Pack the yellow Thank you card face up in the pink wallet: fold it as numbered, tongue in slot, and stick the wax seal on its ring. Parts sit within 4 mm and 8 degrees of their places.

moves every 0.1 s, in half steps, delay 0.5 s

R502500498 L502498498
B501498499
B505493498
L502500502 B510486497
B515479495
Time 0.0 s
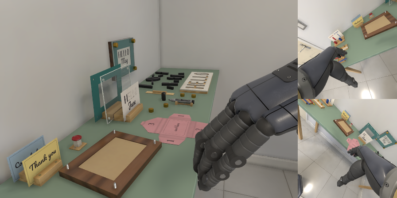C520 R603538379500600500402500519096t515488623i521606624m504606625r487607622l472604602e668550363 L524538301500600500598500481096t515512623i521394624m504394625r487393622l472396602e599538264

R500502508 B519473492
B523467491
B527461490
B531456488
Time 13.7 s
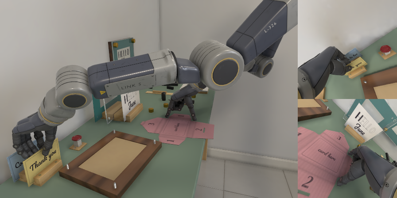C520 R524591447499600500405499532068t515489623i515601625m506543574r490540566l479539559e616549483 L424574370484598507592517465000t515461625i521448626m504447625r487447622l472447609e531522368

Li499508497
hold
Ri499504498
Rt499505501i499499500
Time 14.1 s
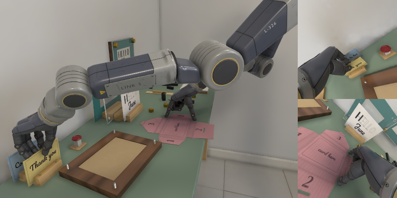C520 R524591447499600500405499532069t515489624i515603625m506543574r490540566l479539559e616549483 L424574370484598507592517465000t515460625i521448626m504447625r487447622l472450610e531522368

R502500502t500505501i500495500 L504492501
R502498502t500506501 L504486501
Rt500507501 L504472499
Ri500501499 L504456499
Ri500502499 L510438500
Ri500505499 L521440502
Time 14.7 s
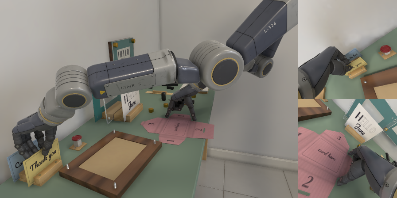C520 R524590447499600500405499532064t515491624i515597626m506543574r490540566l479539559e616549483 L424574370484599506592517465000t515460625i521449626m504447624r488448622l473450610e531522368

R502502502500498500500t500506501i500501500m500500499r500500499l500500499 L534450507500498498500
R500502500500494500500t500507501i500498500m500500497r500500497l500500498 L546466517500496498500
R500502500500486500500t500508501l500500497 L559482529499494496500
R502502498500478502500m500500497r500500497 L569492539499494494500
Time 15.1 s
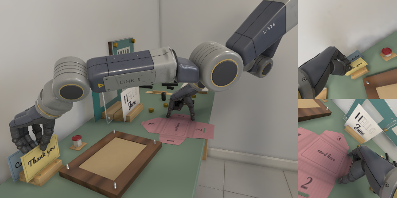C520 R524590447498600500405498532059t515496624i515595627m506543574r490540566l479539559e616549483 L425565370484598507592517465000t515460625i521449626m504447624r488448622l473451609e532523369

R502502498500476502500t499508501i500496501m500500497r500500497l500500498 L572500543499494494500
R502502500500476502500t499508501l500501498 L572502543499492494500
R500502500500474502500m500500498r500501498 L572502543499492494500
R500502498500474500500t498507501i501496501 L572502543499492494500
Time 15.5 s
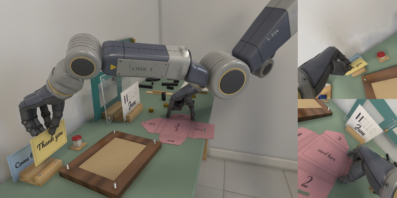C520 R524590447499600500403499525057t516497625i515596626m506543571r490540564l479539557e616549483 L436558374486599505594515469000t515460625i521449626m504447624r488448622l473451609e539531372

R500504498502474500500t498508501i501495501m500501498r500501498l500500499 L572502543501494494500
R500504498502474502500t499508500i501494501m500501498r500501498l500501498 L572502543501494494500
R502504498500480502500t499509500i501493501m501500497r500501497 L571502541499492494500
R500504502500486500500m501500497l500501498 L569502541498492492500i500506498l500501500
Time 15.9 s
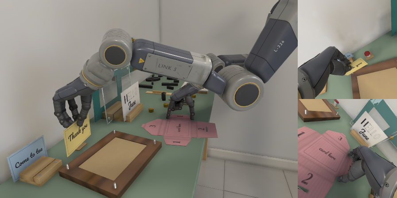C520 R524590446498600499400498509054t517500625i514595627m506543568r490540561l478540555e619549483 L449559382489599504596512473000t515460625i521449626m504447624r488448622l473451609e551540376

R500504502500492500500m500501498r500501498 L567502540498494492500
R502504502t498506500i500495500l500500499 L565502540499494494500
Rt498502500i500498500m500500501r500500501l501499501 L567502540499492494500
Rt498494500i500504499m500499505r500500503l500499501 L571500539501492494500
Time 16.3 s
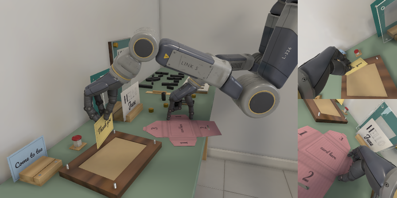C520 R523590445498600500400498492051t517502625i515592627m506544566r490542558l478541553e619549484 L465559391492600503597508479000t515460625i521449626m504447624r488448622l473451609e563546378

R502496502t498488500i500508499m500498508r500497505l500499504 L571502541501494494500
R502486502t498493500i500505499m500499509r500498508l501498507e496498509 L571502541499494494500
R503474505500502502500t500504496i500493497 L571502541499492494500
R505466513t500509496i500490496 L571502541499492494500
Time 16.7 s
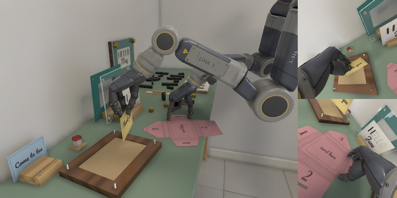C520 R523590445499600499401499489048t516506625i515592627m506545564r490542558l478541552e619549485 L481560400497600502599503485000t515460625i522449626m504447624r488448622l473451609e572549379

R514462540500490500500t500508493i500490490l500500501 L571502541499492494500
R524462569500474498500t500510488i501489483 L571502541499492494500
R534470587500458498500t501512486i501490487 L571502541499494494500
R537480595502448498500t501511489i501490493 L571502541499494494500
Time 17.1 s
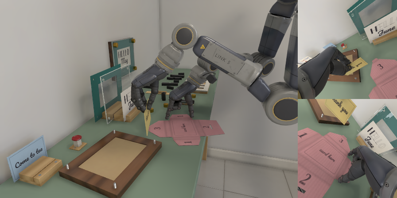C520 R523587446498600500401498489054t515500625i515594626m506543574r490540565l479539559e619549486 L495561408500600502599500490000t515460625i522449626m504447624r488448622l473451609e581551377

R532488579502452500500t501505496i500501500e513494526 L571502541499492494500t502487496r500503498
R524492556500464500500t501504498i501496499m500500499r500500499l500500499e504492530 L569502539501492494500
R514498530500480498500t501504499i501496499m499500500r499500500l501500500e500494520 L558508533500494492500
Rt500503499l500500501e498498511 L544518524498496490500
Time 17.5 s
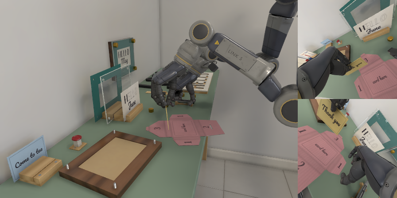C520 R529579461499600499405499468029t516516610i516576608m506543574r490540566l479539559e625550485 L512561418505600501600496496000t515460625i522449626m504447624r488448622l473451609e587551375

Rt500502500i500498500l500500501 L523528514500498490500r500501500
Rt500498500 L505536505500498490500
Rt500500499i500497499m501500499r501500499l500500499 L496534501500500492500
Rt500499500i500499500m501500500r501500500 L496522501501500496500r501503499
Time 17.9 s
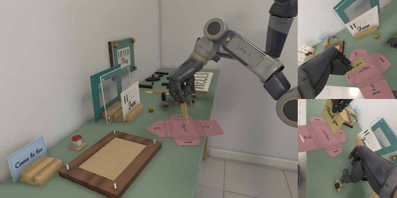C520 R533578472500600499415499448020t517522606i517571607m506543574r490540566l479539559e627549490 L526563426509600501600491502000t516460625i522449626m504447624r487449621l473451609e588551374

R502498500t500503500i500498500m500500499r500500499 L500512498
Rt500501501i500501501m500500501r500500501l501500500
Rt500501500
hold
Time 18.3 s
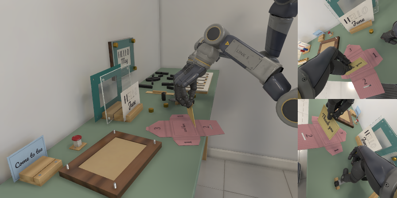C520 R533578472500600499415500448020t517522606i517570607m506543574r490540566l478539560e627549490 L527569427515599501599485503000t516460625i522449626m504447624r487448622l473451609e589552373

Ri500501500
hold
R502500498r500500499
L500500498
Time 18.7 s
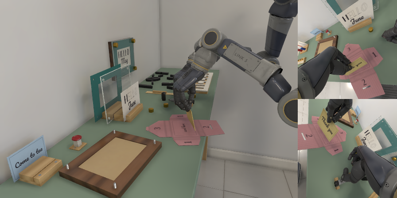C520 R533578472500600499415500448018t517524606i517570608m506543575r490540567l479539559e627549490 L527571427516599501599484503000t516460625i522449626m504447624r488449622l473451609e589552373

R502500498
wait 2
L498504500500506492500
L494512501501510484500
L492518502500510482500
L495520503499510484500
L498516500
L500508500t501490496i499505498r500502499
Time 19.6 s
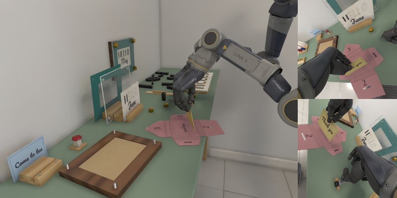C520 R533578472500600499415500448018t517524606i517570608m506543575r490540566l479539559e627549490 L527571427517599501599483502000t516460625i522449626m504447624r488449622l473451609e589552373

L504502499t500497499i500502500r500501500
Lt500501500i500499500m500499500r500499500l500499500
Lt500502500i500497501m500497500r500498500l500498500
Lt500502499i500494501m500496500r500496500l500496500
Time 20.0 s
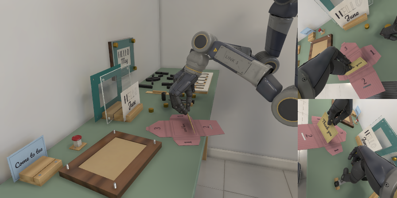C520 R533578472500600499415500448018t517524606i517570608m506543575r490540566l479539559e627549490 L526575428529596499596471495000t516460625i522449626m504447624r488449622l473451609e586551376

L500502498t500503500i500493501m500495500r500495500l499495500
L496506499500498500500t500510500i500491499m500488501r500489500l499484500
L491510498t500517500i500479500m500486501r500485500l500479500
L487514498500498500500m500485501l500482500
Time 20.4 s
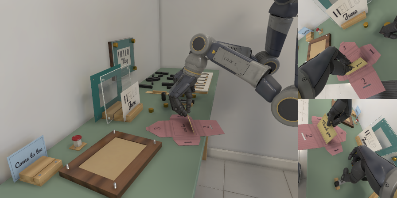C520 R533578472500600499415500448018t517524606i517570608m506543575r490540566l479539559e627549490 L526576428529596499596471495000t516462625i522449626m504447624r488448622l473451609e586551376

L486518501500496500500i500488499m500492500r500490500l501490500
L484522501t499503500l500495500
L485524499
L487526498
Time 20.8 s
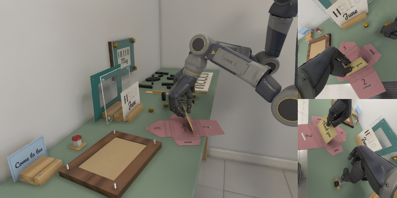C520 R533578472500600499415500448018t517524606i517570608m506543575r490540566l479539559e627549490 L525577428529596499596471496015t516469625i521442627m504437625r488439622l472439610e586551376

L494524499
L498522498
L500516498
L502512498
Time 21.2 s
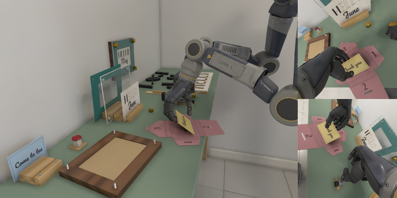C520 R533578472500600499415500448018t517524606i517570608m506543575r490540566l479539559e627549490 L521581428529596499596471497039t515481625i522426626m504426625r488426622l472424610e585551376

L500506500
L498500500
L496498499
L496500499
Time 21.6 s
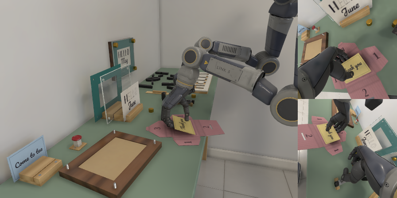C520 R533578472500600499415500448018t517524606i517570608m506543575r490540566l479539559e627549490 L520587428529596499596471497040t515481625i522426625m504426625r487426622l472424610e586551376

L496500499
L498498498
L498494498i499499500
L498486500
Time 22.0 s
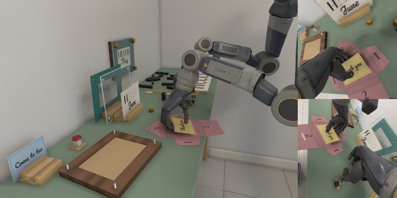C520 R533578472500600499415500448018t517524606i517570608m506543575r490540566l479539559e627549490 L519587428529596499596471497040t515481625i521426625m504426625r488426622l472424610e585551376

L502466500
L508446498
L510444498
L510454500
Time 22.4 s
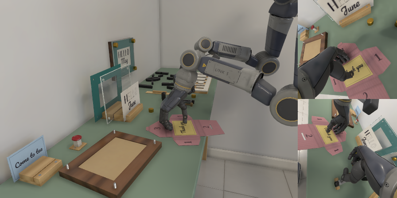C520 R533578472500600499415500448018t517524606i517570608m506543575r490540566l479539559e627549490 L518587428529596499596471498040t515481625i521426625m504426625r488426622l472424610e585551376

L508474500
hold
hold
hold
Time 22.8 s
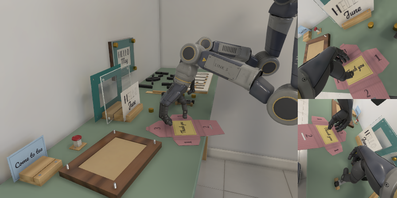C520 R533578472500600499415500448018t517524606i517570608m506543575r490540566l479539559e627549490 L519579428529596500596471497040t515481625i520426625m504426625r488426622l472424610e583551378

R496504493500510500500 L505504493505508505500t500494500i501505500m500504500r500506500l500507500
R491510484500522500500 L512510487510518510500l500509500
R484516471502538500500 L520520480520532518500t500494500i500505500m500504500r500506500l500504500
R478520462502550500500 L525530474527544525500t500495500i500505500m500504500r500504500l500503500
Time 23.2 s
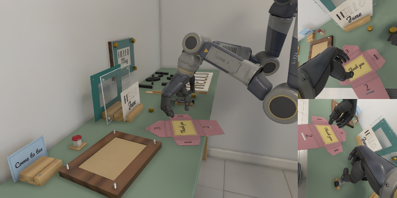C520 R533578472500600499415500448018t517524606i517570608m506543575r490540566l479539559e627549490 L520575428529596499596471497040t515481625i520426625m504426625r488426622l472424610e582551379

R477524458502554500500 L525538473526542527500i500505500m500504500
R478528464504550499500 L520542478523534524500t500499499i500501500m500501500
R484536471506538501500 L512538487513520514500t501494498i500503499m500501500
R488540482509526502500 L503530495505508507500t500499500i500501500m500502500
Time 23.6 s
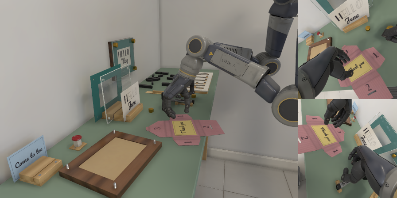C520 R530580469501600500407501462018t517524606i517570608m506543575r490540566l479539559e627550487 L521577426522597504596479482030t515475625i521431625m504430625r488432622l472431610e591552372

R494534489509512502500 L502520500t500497500i500502500m500501500
R501524494506504501500 L502514500t500492498i500504499m500502499
R504512497 L504512499t500502500i500499500m500501500
L504510499
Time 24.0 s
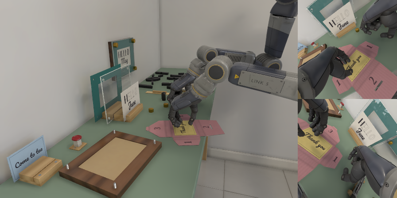C520 R526587461502600502400502497018t517524606i517570608m506543575r490540566l479539559e624550484 L525586422509598515590499457022t515471624i521435625m504433625r488434622l472433610e609549363

Li500498501m500500501
hold
hold
R502506500502500500500 Lm500499502
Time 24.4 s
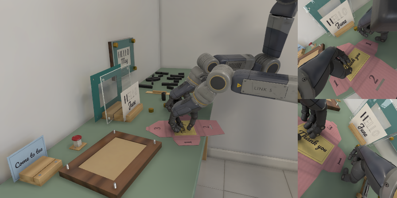C520 R525592459501600507400501503018t517524606i517570608m506543575r490540566l479539559e624550483 L525589422507598516590501456016t515467623i521437625m504435624r488435621l472433610e611548362

R502510500
R502510498
R502506498 Lm499498502
R501504496 Lr500499500
R502504491
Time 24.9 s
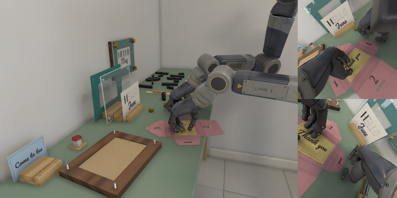C520 R525593460501600507400501503018t517524606i517570608m506543575r490540566l479539559e624550483 L524589422506598516590501456020t515471624i521436626m504436624r488436621l472433610e611548362

R502504487
R502502487
R502498489 Lm500497502
R502494491t502500500
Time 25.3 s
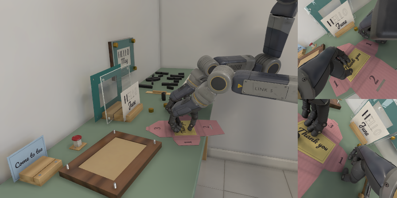C520 R525594459501600507400501503018t517524606i517570607m506543575r490540566l479539559e624550483 L524589422506598516590502456020t515471624i521436626m504436625r488435622l472433610e611548362

R503488493i499501502
R501484494498498500500t503500500 Lm500496503
R500482492496500501500i500502501 Lm500495503
R500478490496500499500t500501500i500501500
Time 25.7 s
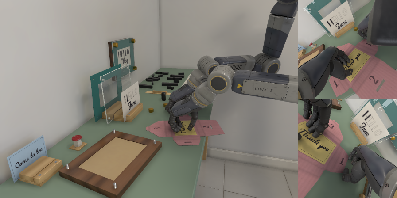C520 R525594458501600508400501503018t515523606i517569607m506543575r490540566l479539559e623550483 L524589422506599516590502456020t515471624i521436626m504437625r488434622l472433610e611548362

R502478487494498499500t499500500
R501480485492498500500
R501482484490500500500i500500499 Lm501494503
R500484480488500500500
